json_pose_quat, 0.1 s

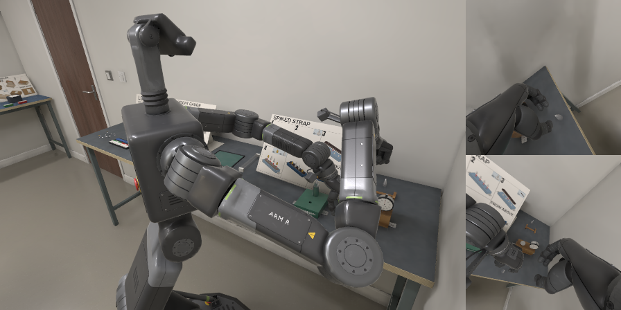R 481 -257 302, 0 0 -100, 97 26 1, 24, tips 15 28 124, 24 66 126, 7 67 125, -10 40 66, -22 39 60. L 491 -197 96, 0 0 -100, -53 85 0, 28, tips 15 -25 124, 24 -68 126, 6 -68 125, -10 -40 66, -21 -39 60. Base. Camera -89 -698 699, 34 82 -45, 91 -41 -7
{"right": {"position": [0.481, -0.257, 0.302], "rotation": [0.001, 0.610, 0.793, 0.002], "gripper": 0.024, "thumb": [0.015, 0.028, 0.124], "index": [0.024, 0.066, 0.126], "middle": [0.007, 0.067, 0.125], "ring": [-0.010, 0.040, 0.066], "little": [-0.022, 0.039, 0.060]}, "left": {"position": [0.491, -0.197, 0.096], "rotation": [0.001, 0.274, -0.962, -0.001], "gripper": 0.028, "thumb": [0.015, -0.025, 0.124], "index": [0.024, -0.068, 0.126], "middle": [0.006, -0.068, 0.125], "ring": [-0.010, -0.040, 0.066], "little": [-0.021, -0.039, 0.060]}, "base": [0.000, 0.000, 0.000]}

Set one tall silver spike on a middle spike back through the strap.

{"right": {"thumb": [0.015, 0.027, 0.124], "index": [0.024, 0.067, 0.126], "little": [-0.022, 0.040, 0.059]}, "left": {"position": [0.492, -0.206, 0.065], "rotation": [0.000, 0.256, -0.967, -0.002]}}
